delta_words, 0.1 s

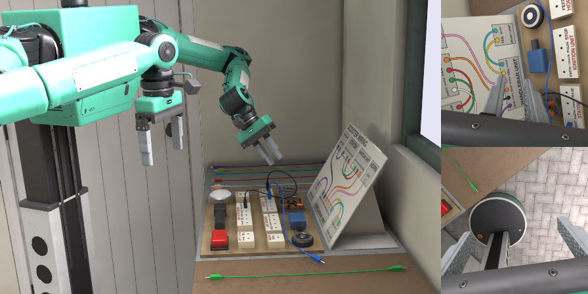R -136 296 1027, 0 100 0, -43 0 -90, 110. L 137 455 1446, 53 80 -27, -72 60 35, 24. Base. Camera 671, -1 27 96, 100 5 0

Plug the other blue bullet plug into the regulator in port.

R right 0 tipaway 0 L right 16 down 1 near 39 tipaway 8 cw 16 tipright 5 B500500500
